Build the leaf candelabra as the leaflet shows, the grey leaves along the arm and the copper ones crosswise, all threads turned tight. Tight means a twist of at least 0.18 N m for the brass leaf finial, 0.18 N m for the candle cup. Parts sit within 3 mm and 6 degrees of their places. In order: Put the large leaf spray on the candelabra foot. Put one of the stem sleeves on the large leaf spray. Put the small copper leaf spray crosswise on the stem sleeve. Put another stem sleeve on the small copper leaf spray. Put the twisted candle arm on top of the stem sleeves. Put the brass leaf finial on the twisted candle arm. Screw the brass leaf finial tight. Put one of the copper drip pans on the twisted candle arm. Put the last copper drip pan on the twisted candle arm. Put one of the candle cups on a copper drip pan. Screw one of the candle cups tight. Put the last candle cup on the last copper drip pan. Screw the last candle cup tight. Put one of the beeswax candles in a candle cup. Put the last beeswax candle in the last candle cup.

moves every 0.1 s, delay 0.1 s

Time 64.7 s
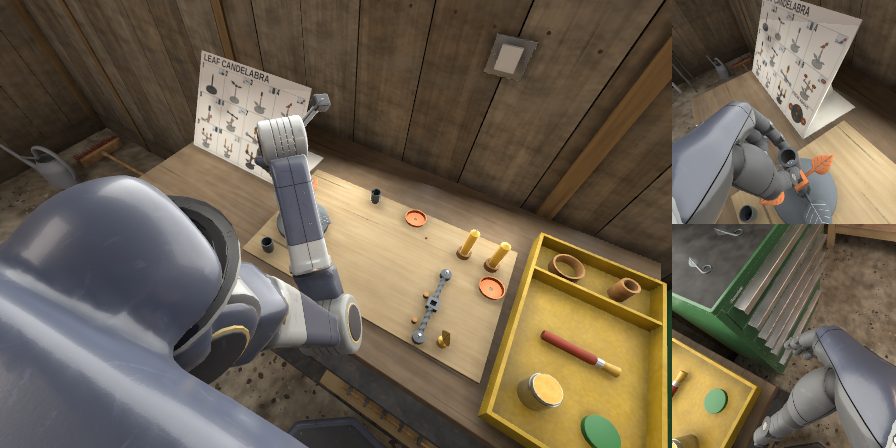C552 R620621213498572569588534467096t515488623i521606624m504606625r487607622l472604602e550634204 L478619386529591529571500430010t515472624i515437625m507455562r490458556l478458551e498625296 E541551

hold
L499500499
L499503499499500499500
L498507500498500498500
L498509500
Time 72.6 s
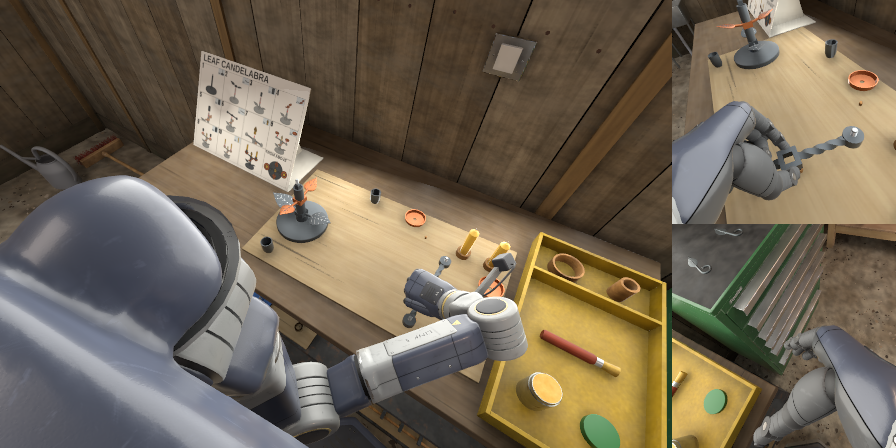C552 R620621213498572569588534467096t515488623i521606624m504606625r487607622l472604602e550634204 L550654330528590535579500438010t515471624i515436625m507456567r490460560l479460554e489631270 E541551

L466484526501518500500i503519493m500500497r500499498l500499498
L466484526501519500500
L466484526500519500500m499499498r500499498l500499498
L466484526500518500500
L466484526501518500500
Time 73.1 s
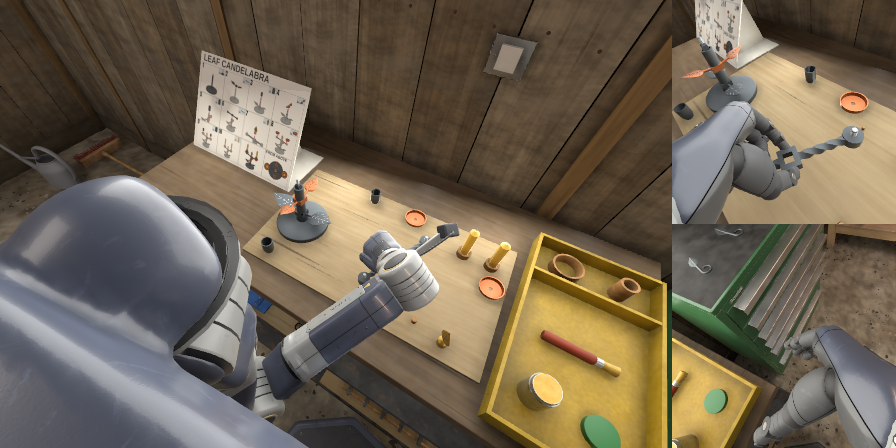C552 R620621213498572569588534467096t515488623i521606624m504606625r487607622l472604602e550634204 L532645344538590522552499415010t515471624i515436625m506456563r490459557l478459551e468634272 E541551

L466484526501519500500r499498499
L466484526500519500500
L466484526500518500500
L467484526501518500500
L467484526501519500500
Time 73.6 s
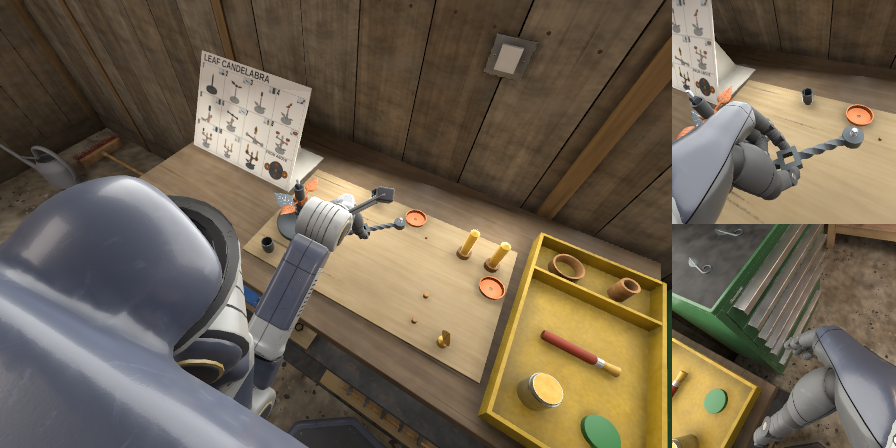C552 R620621213498572569588534467096t515488623i521606624m504606625r487607622l472604602e550634204 L514637358544590508520499402011t515471624i515436625m506455563r490457556l478459551e464633269 E541551

L468485526500519500500e566495532
L468485526501519500500e565486550
L468484525501520500500
L467483526501519500500
L466483526501519500500
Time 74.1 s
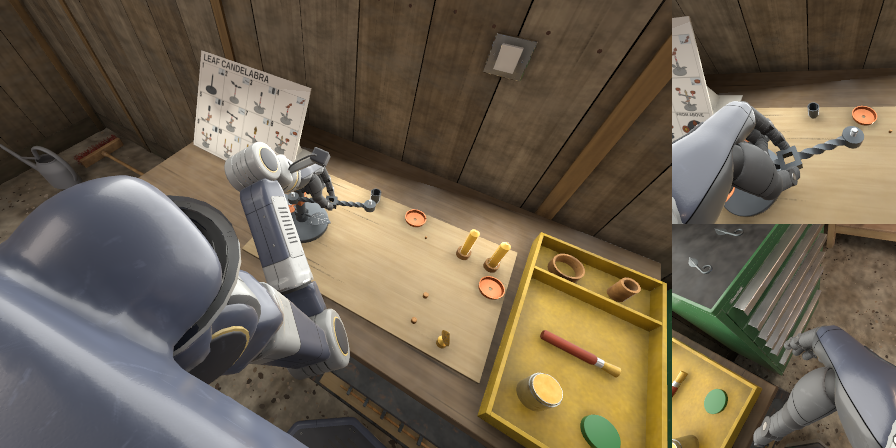C552 R620621213498572569588534467096t515488623i521606624m504606625r487607622l472604602e550634204 L496629373545589492483500401011t515471624i515436625m506455563r490457556l478459551e493628290 E541551

L466484526501519501500
L467484525501518501500
L470486523500516500500
L479496515500511500500
L490506507501506500500
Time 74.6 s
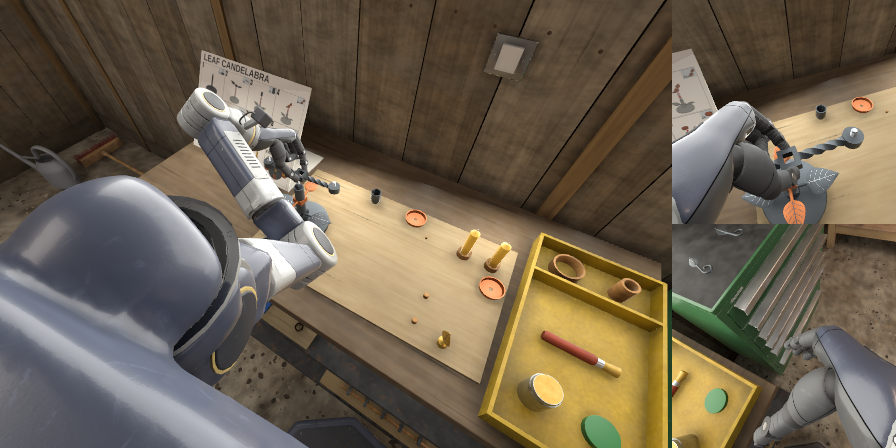C552 R620621212498572569588534467096t515488623i521606624m504606625r487607622l472604602e550634204 L479622386540589478452500413011t515471624i515436625m506455563r490457556l478459551e487614323 E541551

L497506501
L499501499
hold
hold
hold
hold
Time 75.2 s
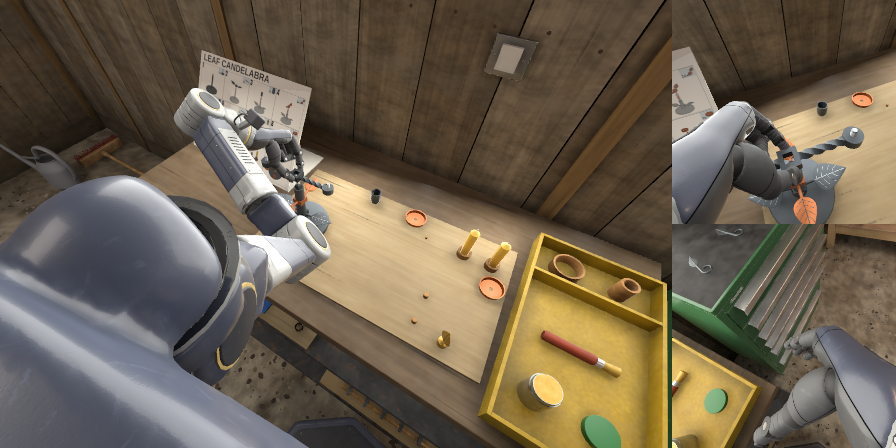C552 R620621212498572569588534467096t515488623i521606624m504606625r487607622l472604602e550634204 L478624387539589477449501414011t515471624i515436625m506455563r490457556l478459551e484612325 E541551

hold
L501498498
hold
hold
hold
L500503498
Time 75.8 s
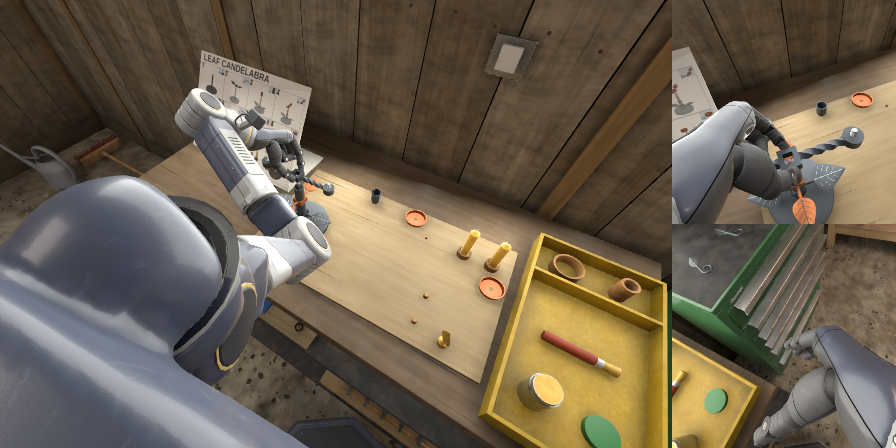C552 R620621212498572569588534467096t515488623i521606624m504606625r487607622l472604602e550634204 L478624387539589477449500414011t515471624i515436625m506455563r490457556l478459551e485613325 E541551

L500508498
L500511499
L499511499
L499511499
L500510499
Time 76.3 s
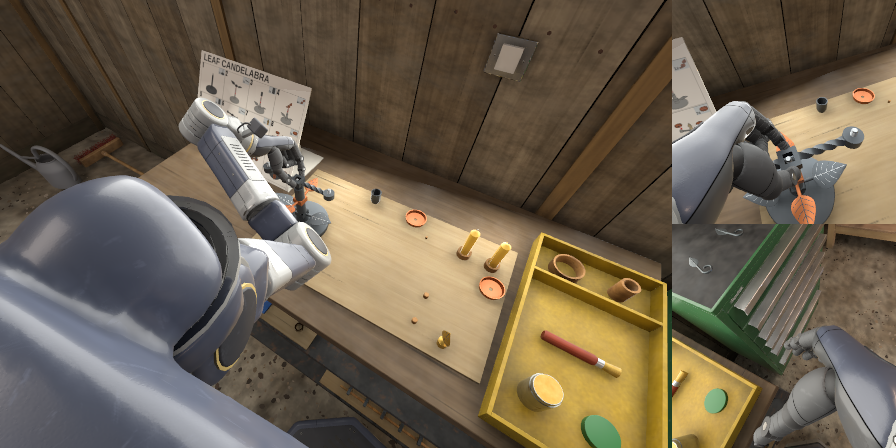C552 R620621212498572569588534467096t515488623i521606624m504606625r487607622l472604602e550634204 L478629387539589477449500414011t515471624i515436625m506455563r490457556l478459551e484615322 E541551

L500506499500499500500
hold
Lt504480494m500500499
hold
L500499498t503485496i503515495
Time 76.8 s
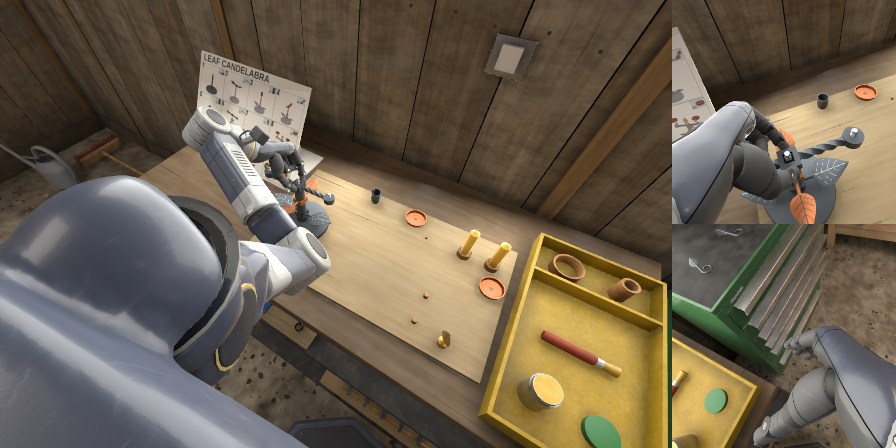C552 R620621212498572569588534467096t515488623i521606624m504606625r487607622l472604602e550634204 L478632387539589478449500414011t515471624i515436625m506455563r490457556l478459551e484616321 E541551

Lt501495499i501505499m500500501
Lt500501500i500499500m500500501
Lt500502500i500498500
Lt500503500i500497500
Lt500504500i500497500
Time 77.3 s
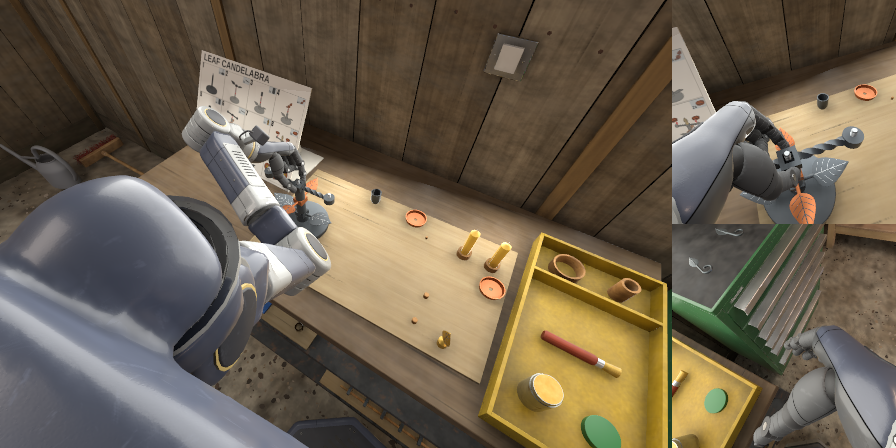C552 R620621212498572569588534467096t515488623i521606624m504606625r487607622l472604602e550634204 L478632387539589478449501414013t515473624i515434626m506455563r490457556l478459551e485616321 E541551

Lt500509500i500491500m500501505r500502504l500500503
Lm500502507r500501503l500501503
Lm500501507r500502507l501502506
Lm500500506r500501504
Lr500500504l500500503
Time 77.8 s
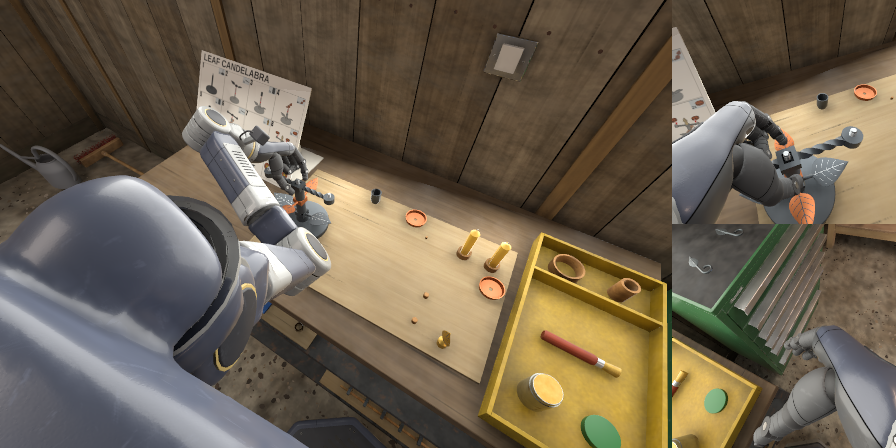C552 R620621212498572569588534467096t515488623i521606624m504606625r487607622l472604602e550634204 L478632387539589478449500414026t515482624i515424626m506457570r490458560l478460555e485616321 E541551

Lr500500502l500500502
L499499499m500500501r500500502
L497494501r500500502
L495489502r500500502l501500501
L493484503r500501501
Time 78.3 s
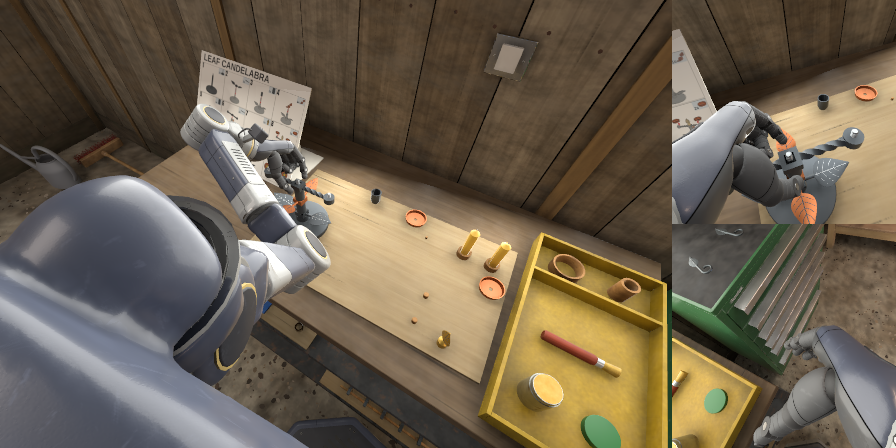C552 R620621212498572569588534467096t515488623i521606624m504606625r487607622l472604602e550634204 L477631387539589478449500414027t515483624i515424626m506457574r490459565l478461559e484615322 E541551

L492481503r500501501
L493484502
L495489502
hold
hold
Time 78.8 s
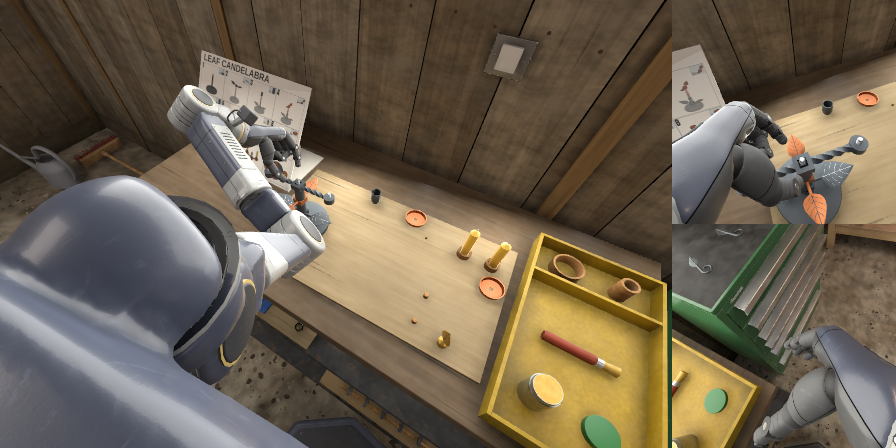C552 R620621212498572569588534467096t515488623i521606624m504606625r487607622l472604602e550634204 L474623389539589478449500414027t515483624i515424626m506457574r490460566l479461559e482611327 E541551

hold
Lt500501500i500498500m500500501
Lt500507501i501491501m499499512
Lt500517501i504483501m499490532
Lt500523500i507476499m499461546
Lt500522498i505483499m501441537
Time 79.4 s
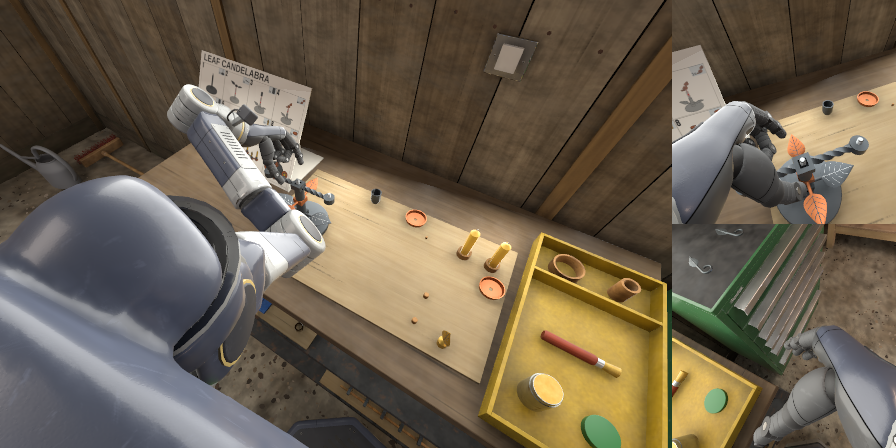C552 R620621212498572569588534467096t515488623i521606624m504606625r487607622l472604602e550634204 L474623389539589478449500414048t515494625i518410627m505453598r490460566l479461559e482611327 E541551

Li504489498m501456518
Li502495499m501475502
Lm501489499
hold
L504498494500501500500t500493501i501510501m500510500
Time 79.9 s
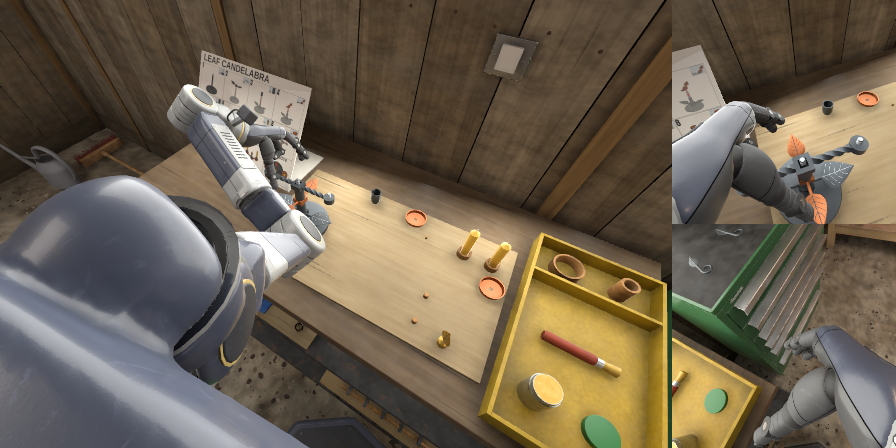C552 R620621212498572569588534467096t515488623i521606624m504606625r487607622l472604602e550634204 L474623389539589478449500414096t515512623i523394624m506396625r490460566l479461559e482611327 E541551

L512497486501502501500t500489501i500515501m500512500e511505492
L522498477502503503500t500485501i500514501m500512500
L531498468503504504500t500488500i500511500m500512500e513521471
L536498463503504504500t500488500i500512500m500512500e507526463
L536499461503504504500t500487500i500511500m500512500
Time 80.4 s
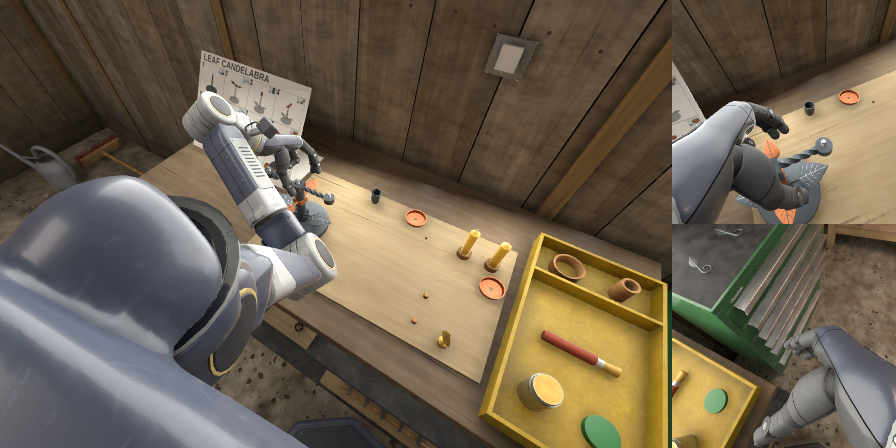C552 R620621212498572569588534467096t515488623i521606624m504606625r487607622l472604602e550634204 L485623378533592479445501416067t515495624i524413626m506413625r490460566l479461559e487617319 E541551

L537499461503505504500t500497500i500499500m500501500
L537499462503505504500t500490499i500502499m500504499r500500498l500500499
L537500462503505504500t500497500i500504500m500504500r501500500l500500501
L536502462503505504500t500496500i500505500r500500501
L536505462503505504500t500497500m500502500r500500501l501500500
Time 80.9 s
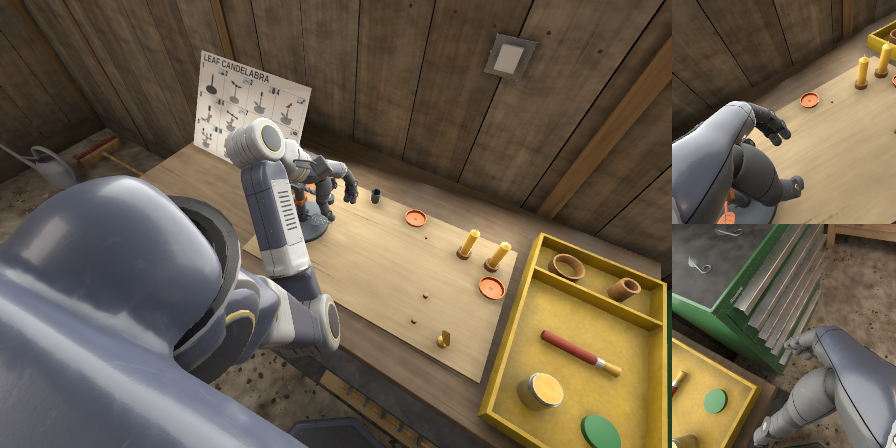C552 R620621213498572569588534467096t515488623i521606624m504606625r487607622l472604602e550634204 L506623357523596483438501422046t515483624i524422625m506422625r490460566l479461560e490627297 E541551

L536507462503504504500t501488498i500505499m500505498r500500498l500500498
L536509463503504504500t500497500i500502500m500502500r500500499l500500499
L535512463503505504500t500503500i501500500m500499500
L535514463504505504500i500498500m500498501r500500501l500500501
L534516464504505503500i500499500
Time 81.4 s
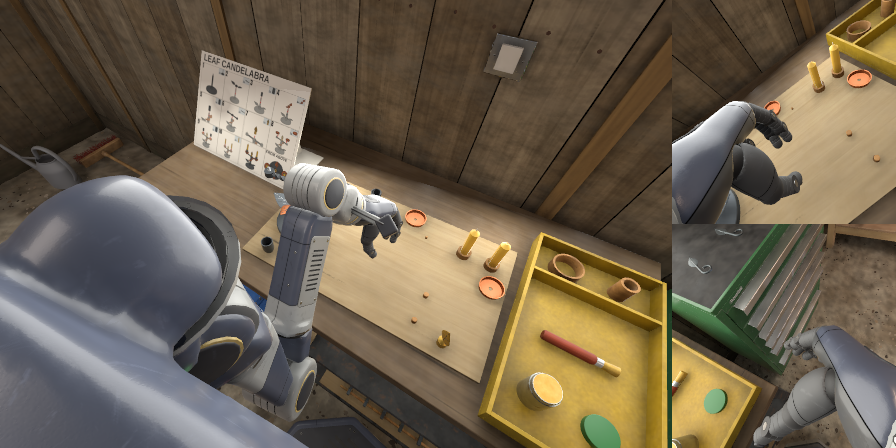C552 R620621213498572569588534467096t515488623i521606624m504606625r487607622l472604602e550634204 L526628337513598488431500427040t515480624i524425625m506424625r490460565l479461559e480633278 E541551

L534518464504505503500
L534518464504504503500
L534518464504504503500
L534518465504504504500
L533518465504505504500
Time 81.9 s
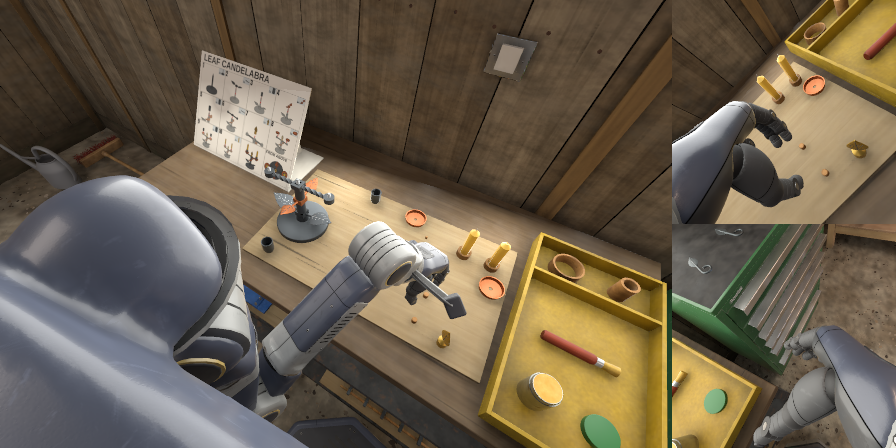C552 R620621213498572569588534467096t515488623i521606624m504606625r487607622l472604602e550634204 L545639317505600495425500433043t515482624i524424625m506424625r490460566l478461559e468634273 E541551

L532517466504505503500
L524517473503503502500
L512518485
L504514494500501500500
L500506499
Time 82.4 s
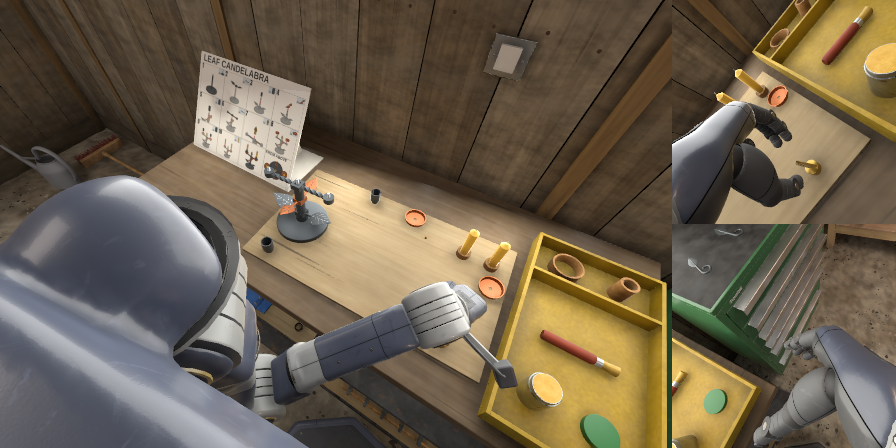C552 R620621213498572569588534467096t515488623i521606624m504606625r487607622l472604602e550634204 L557649304500600500422500438043t515482624i524424625m506424625r490460566l478461559e469634274 E541551

hold
hold
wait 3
L498499500
L498499501
hold
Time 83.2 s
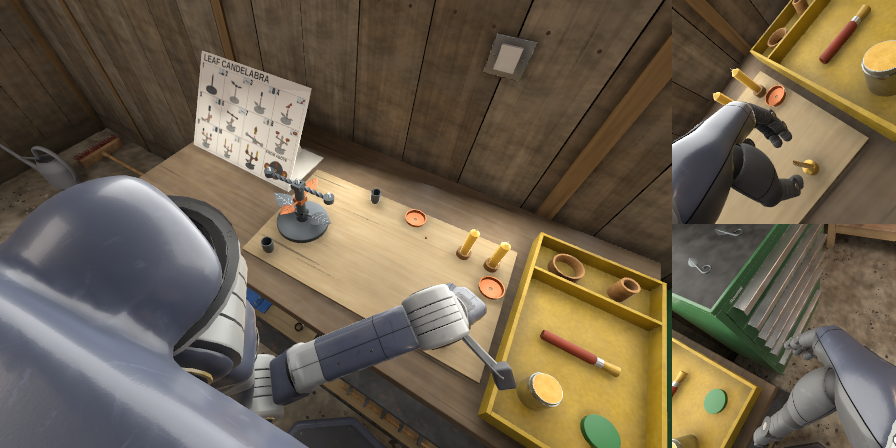C552 R620621213498572569588534467096t515488623i521606624m504606625r487607622l472604602e550634204 L558649304500600500421500438043t515482624i524424625m506424625r490460566l478461559e469634274 E541551

hold
hold
L499507499
L499516499
L498521500
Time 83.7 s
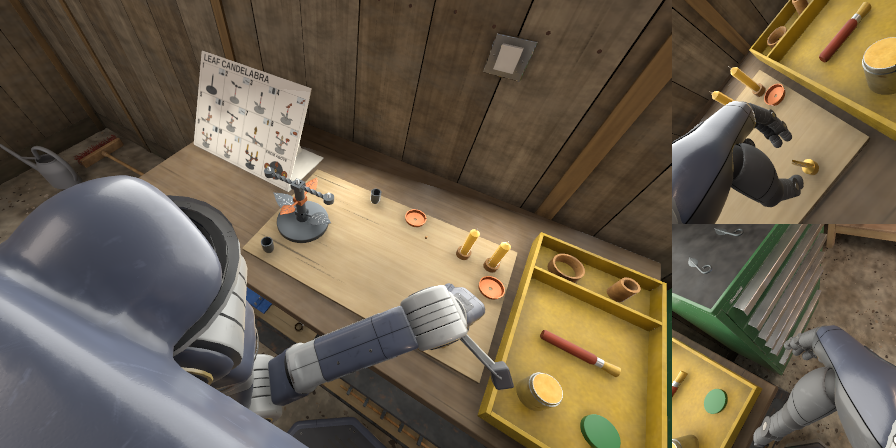C552 R620621213498572569588534467096t515488623i521606624m504606625r487607622l472604602e550634204 L558652304500600500421500438043t515482624i524424625m506424625r490460566l478461559e468634274 E541551

L498523500
L499523500
L499521500
L499516499
L498511499
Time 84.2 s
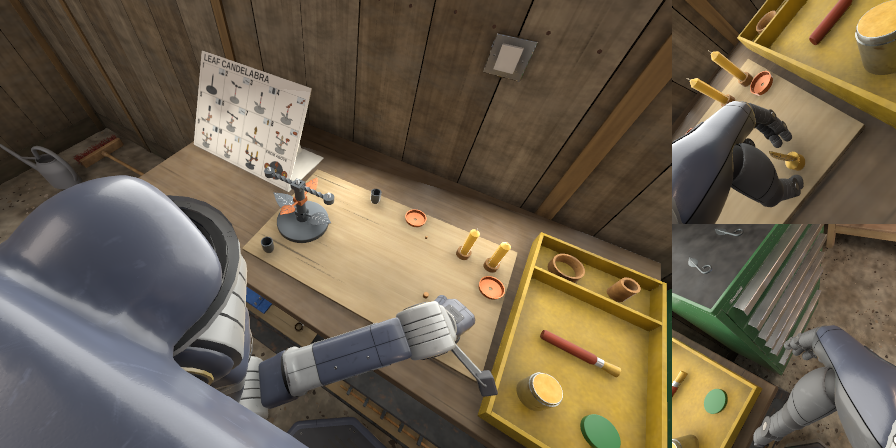C552 R620621213498572569588534467096t515488623i521606624m504606625r487607622l472604602e550634204 L558664304500600500421500438043t515482624i524424625m506424625r490460566l478461559e463634273 E541551

L498506499
hold
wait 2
Lt500496500i500505500m500505500
hold
Lt500496500i500505500m500505500
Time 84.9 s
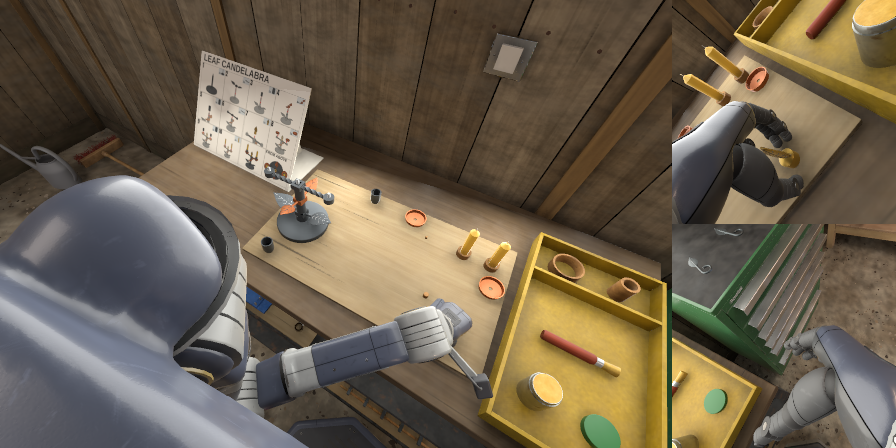C552 R620621213498572569588534467096t515488623i521606624m504606625r487607622l472604602e550634204 L557666304500600500421500438041t515481624i524425625m506425625r490460566l478461559e461633273 E541551

Lt500496500i500505500m500505500
Li500504500m500505500
Lt500497500i500505500m500505500
Lt500497500i500505500m500505500
Lt500497500i500505500m500505500
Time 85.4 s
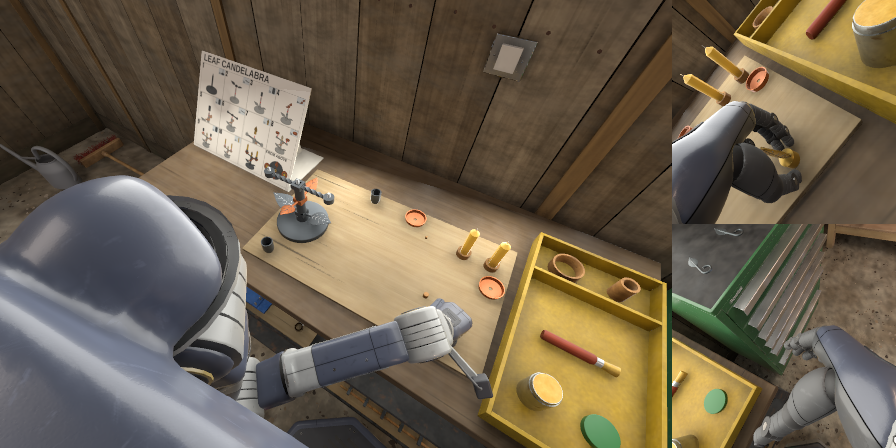C552 R620621213498572569588534467096t515488623i521606624m504606625r487607622l472604602e550634204 L557666304500600500421500438027t515476624i524433625m506434625r490460566l478461559e461633273 E541551

Lt500497500i500505500m500505500
Lt500497500i500505500m500505500
Lt500497500i500505500m500505500
Lt500496500i500505500m500505500
Lt500498500i500501500m500501500
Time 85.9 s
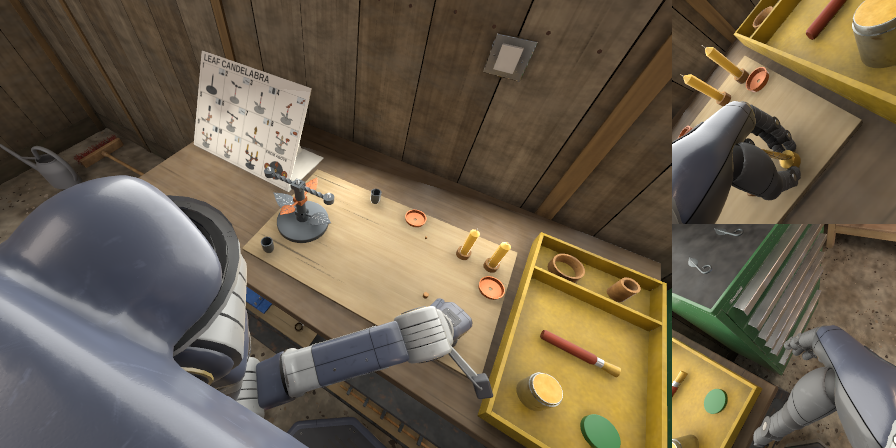C552 R620621213498572569588534467096t515488623i521606624m504606625r487607622l472604602e550634204 L557666304500600500421500438017t515472624i524440626m506441626r490460566l478461559e461633273 E541551

Lt500493498i499503498m500502498r500500499l501500499
L499500500t501488497i499505498m500504497r500500497l501500497
Lt501487497i499506498m499506497
L499494500i499507498m499507498r500500497l501500497
L499484500r500500497l501500498
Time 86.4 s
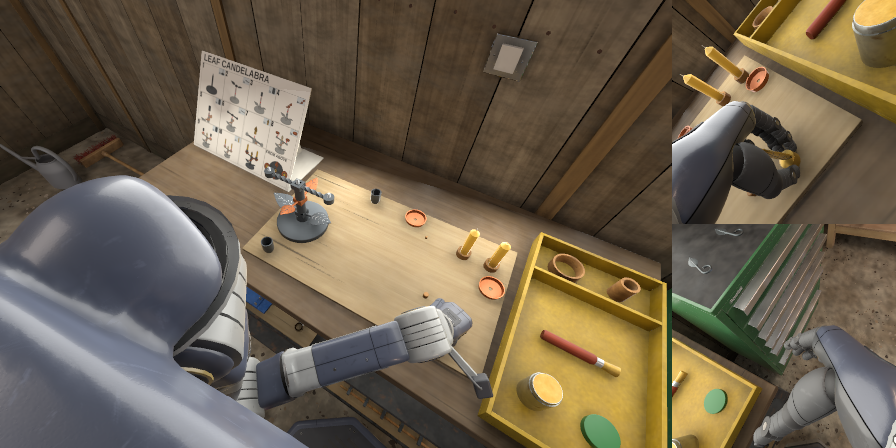C552 R620621213498572569588534467096t515488623i521606624m504606625r487607622l472604602e550634204 L557666304500600500421500438013t516470624i524441625m506442625r490460563l479461557e462633273 E541551

L496476503500497500500m500507497r500500497l500500498
L489471510500491500500i498506498r500500497l500500498
L484473516500486500500
L480480519500484500500t500488496r500499497l500499498
L479486521500482500500
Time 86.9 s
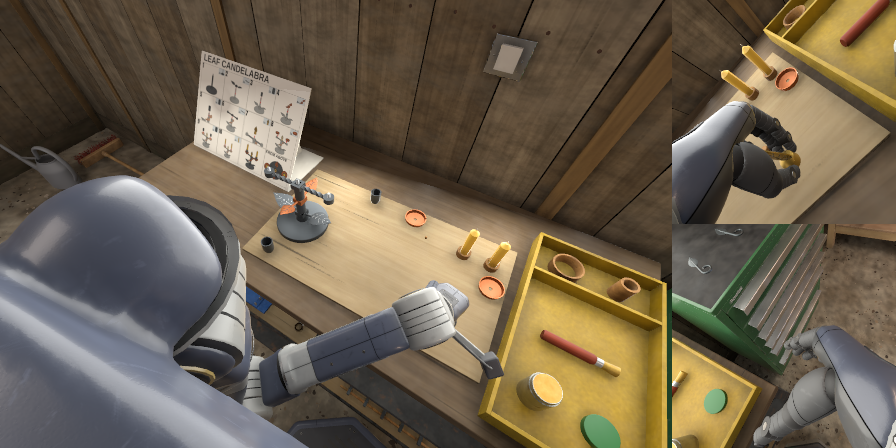C552 R620621213498572569588534467096t515488623i521606624m504606625r487607622l472604602e550634204 L553653309501600500432500427013t516470624i524442625m506442625r491460559l479461554e464634273 E541551

L478488522500481501500
L478488522500482501500r499499499l500499499
L478488521501482500500
L479487521501482500500
L479487521500482500500r500499499l500499499
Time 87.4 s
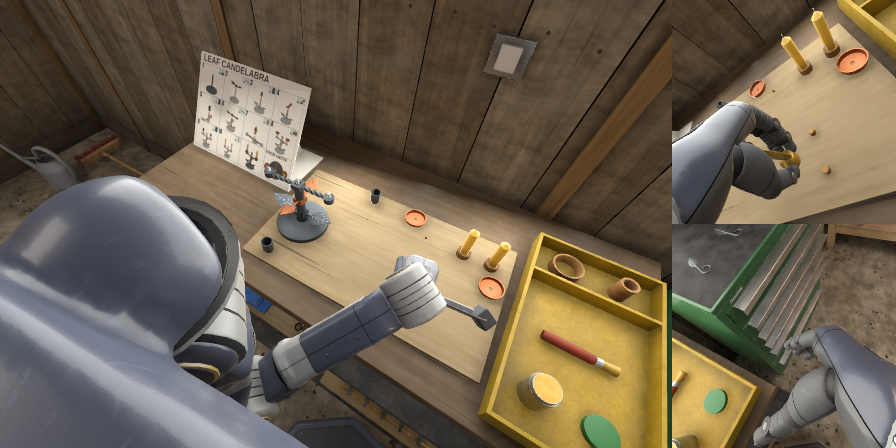C552 R620621213498572569588534467096t515488623i521606624m504606625r487607622l472604602e550634204 L541646321500600500461500408013t516470624i524442625m506442625r490459557l478459552e466634273 E541551

L479488521500482500500
L478488521500482501500
L478487521500481501500
L478487521500481500500
L479487521500482500500
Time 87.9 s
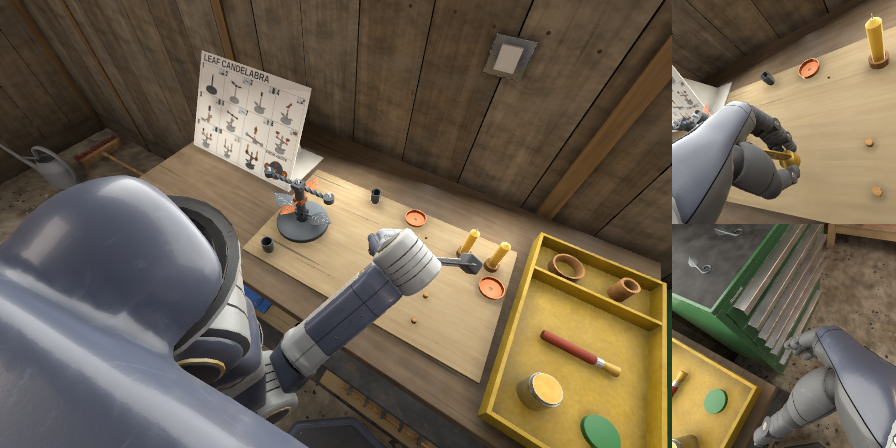C552 R620621213498572569588534467096t515488623i521606624m504606625r487607622l472604602e550634204 L529640334500600500497500400013t516470624i524442625m506442625r490458556l478458551e472634274 E541551

L479487522500482500500e520498504
L479488522500482500500e521497504
L479488520500482501500e521497507
L478488521501482501500e522496510
L478487522501482500500
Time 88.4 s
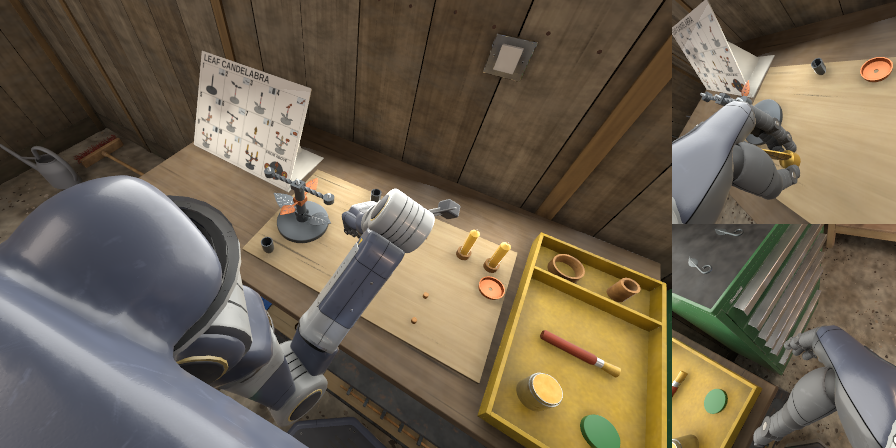C552 R620622213498572569588534467096t515488623i521606624m504606625r487607622l472604602e550634204 L518633346500600500531500405013t516470624i524442625m506442625r490458556l478458551e483633278 E541551

L479487521500482500500
L479488521500481500500
L478488521500481501500
L478488521500482501500
L478488521501482500500e524487515
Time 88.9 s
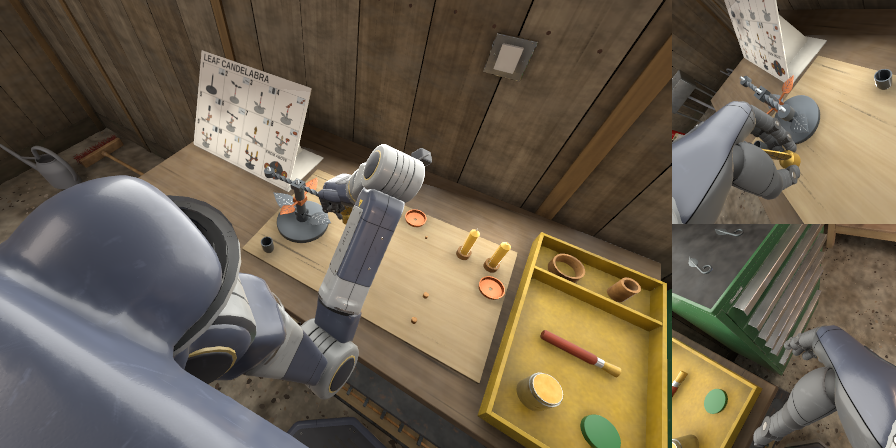C552 R620621213498572569588534467096t515488623i521606624m504606625r487607622l472604602e550634204 L506626358500600499563500422013t516470624i524442625m506442625r490458556l478458551e495629285 E541551

L478489522501482500500e528484512
L479490521500482500500e530480513
L478491521500482500500t499488496r500499500e529478515
L478492522501482500500e527476517
L478493522501482501500e525474519
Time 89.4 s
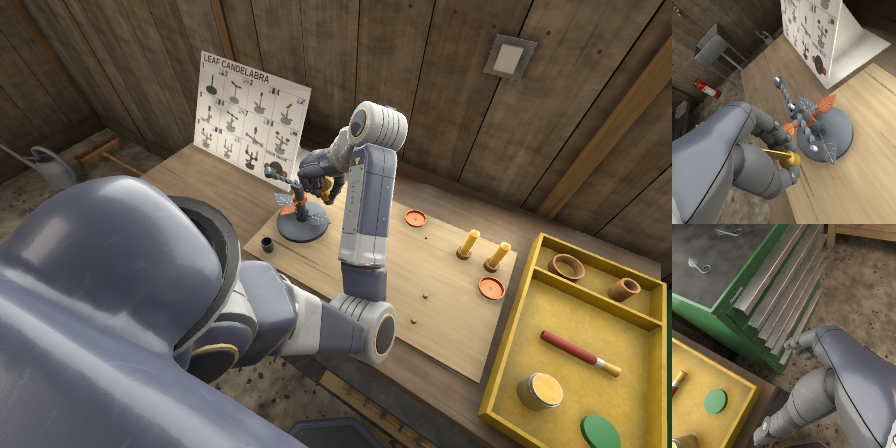C552 R620621213498572569588534467096t515488623i521606624m504606625r487607622l472604602e550634204 L494621370501600499586499448013t515470624i524442625m506442625r490458556l478458551e510619294 E541551

L478495522500482501500e518475522
L478497522501482500500e508479526
L477499522501482500500
L477500521500482500500
L482503517500486500500
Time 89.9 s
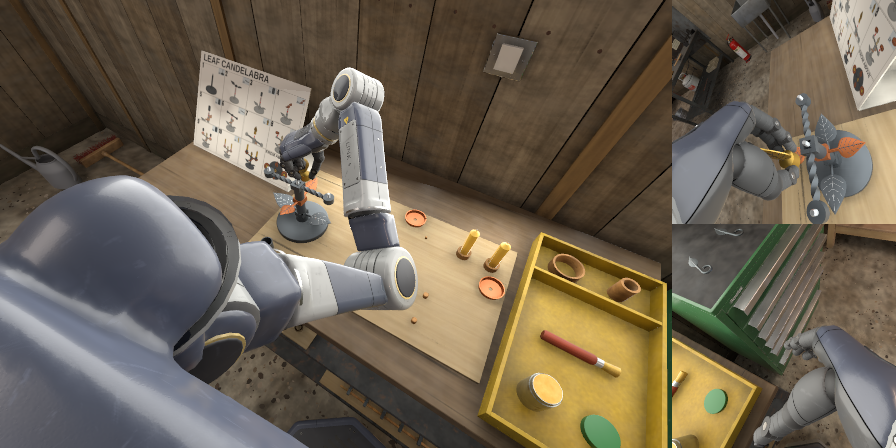C552 R620621212498572569588534467096t515488623i521606624m504606625r487607622l472604602e550634204 L482620383500600500598500481013t515470624i524442625m506442625r490457556l478458551e518606307 E541551

L490510509501492500500
L495511503501496500500
hold
hold
hold
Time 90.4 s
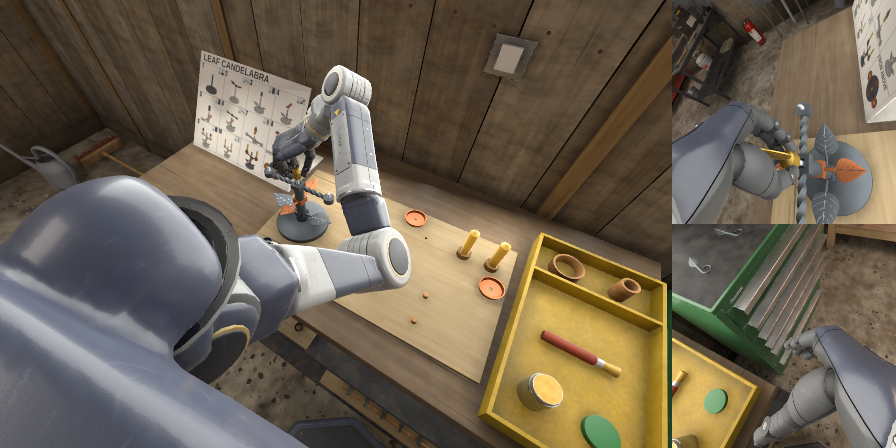C552 R620621212498572569588534467096t515488623i521606624m504606625r487607622l472604602e550634204 L478623387500600500600500493013t515470624i524442625m506442625r490457556l478458551e516604313 E541551

hold
hold
L500500499
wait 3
L498502499500499500500
L498506500500498500500
L498507500
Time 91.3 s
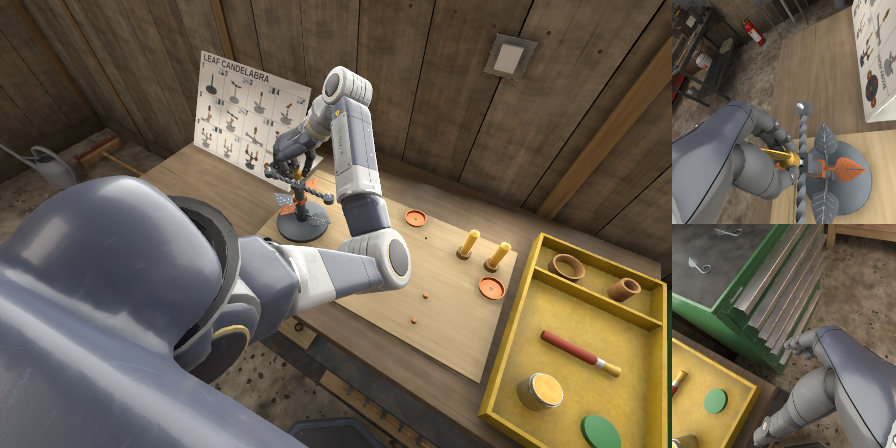C552 R620621212498572569588534467096t515488623i521606624m504606625r487607622l472604602e550634204 L478624387500600500600500493013t515470624i524442625m506442625r490457556l478458551e515604313 E541551

L499506499
L499506499
L499506499
hold
hold
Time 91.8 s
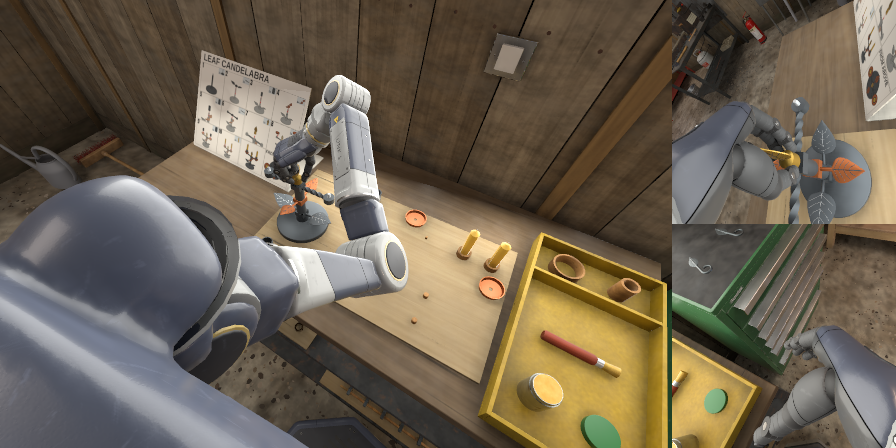C552 R620621212498572569588534467096t515488623i521606624m504606625r487607622l472604602e550634204 L478628387500600500600500494013t515470624i524442625m506442625r490457556l478458551e515605312 E541551

L500501499500522500500
L500501499500544500500
L500501499500552500500
L500501499500553500500
L499501499500553500500e484518486
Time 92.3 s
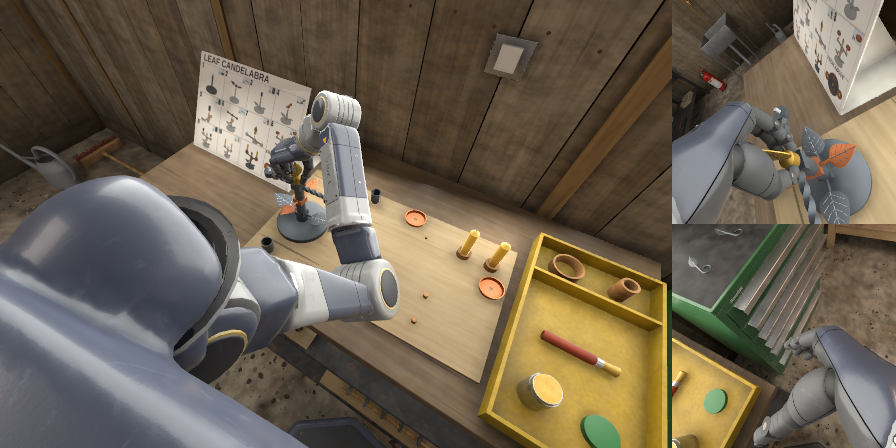C552 R620621212498572569588534467096t515488623i521606624m504606625r487607622l472604602e550634204 L478628387500600500584500445013t516470623i524442625m506442625r490457556l478458551e511614304 E541551

L499501499500553500500
L499500498500553500500
L499500498500553500500
L499501498500552500500
L498501498500552499500
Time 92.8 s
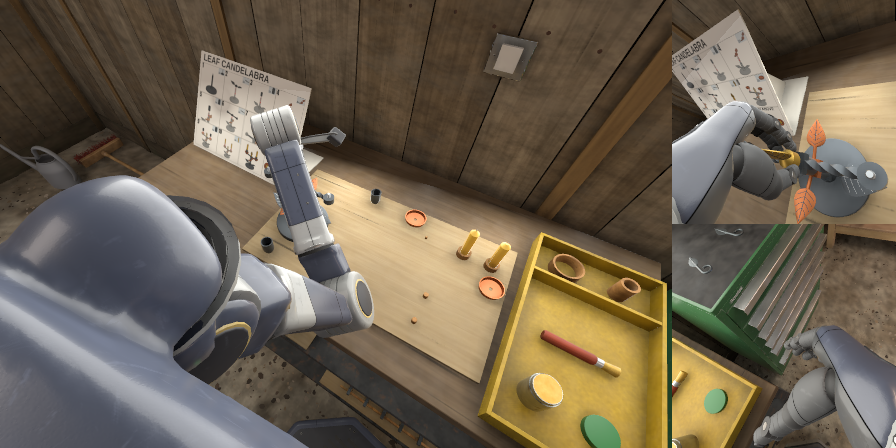C552 R620621212498572569588534467096t515488623i521606624m504606625r487607622l472604602e550634204 L478628387500600499499499400013t516470623i524442625m506442625r490457556l478458551e502620304 E541551

L498500498500553499500
L498500498500551500500e481485534
L498500499500537500500
L497500499500522499500
L497500498500515499500
